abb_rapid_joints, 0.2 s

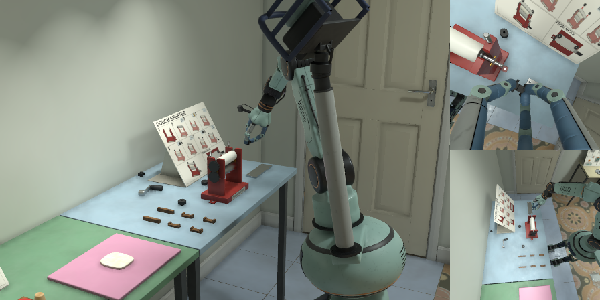R joints 59 19 96 39 47 19, 356 -440 188, 43 -8 -90, -18 -98 0, 12, tips 0 -26 148, 7 5 146, -7 5 146. Torso joints 191. Base. Camera -243 1690 835, 30 -91 -30, -95 -31 -1
MoveAbsJ [59.4,19.3,95.9,38.9,47.5,19.0], vmax, fine, tool0;
g_MoveTo 12.0;
Set_thumb [0.0,-25.5,147.9];
Set_index [6.7,4.6,146.2];
Set_middle [-6.9,4.7,146.0];
Set_torso [191.2];
Set_base [0.0,0.0,0.0];

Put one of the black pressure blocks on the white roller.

MoveAbsJ [54.9,15.0,98.3,36.8,47.3,24.3], vmax, fine, tool0;
g_MoveTo 0.0;
Set_thumb [0.0,-14.8,143.9];
Set_index [2.8,-3.7,142.4];
Set_middle [-2.7,-2.2,142.2];
